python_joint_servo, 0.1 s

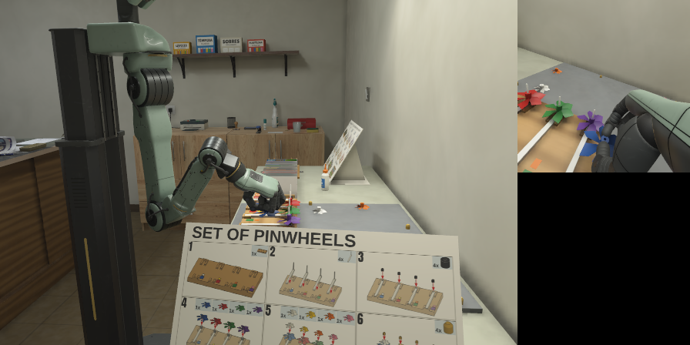R joints 38 -3 142 38 -106 -5, 437 -84 103, 9 34 -94, 99 -9 6, 1, tips 23 40 128, 25 68 130, 8 52 78, -13 50 69. Torso joints 566. Base. Camera 476 -1281 498, -5 97 -22, 100 5 -2
arm.servo_j([0.670, -0.048, 2.470, 0.656, -1.853, -0.093])
arm.gripper.move(0.001)
arm.move_thumb(0.023, 0.040, 0.128)
arm.move_index(0.025, 0.068, 0.130)
arm.move_middle(0.008, 0.052, 0.078)
arm.move_ring(-0.013, 0.050, 0.069)
torso.move(0.566)
base.move(0.000, 0.000, 0.000)

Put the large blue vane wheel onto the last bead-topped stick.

arm.servo_j([0.526, -0.010, 2.495, 0.641, -1.881, -0.001])
arm.gripper.move(0.000)
arm.move_thumb(0.023, 0.045, 0.126)
arm.move_index(0.026, 0.064, 0.128)
arm.move_middle(0.008, 0.053, 0.077)
arm.move_ring(-0.013, 0.051, 0.068)
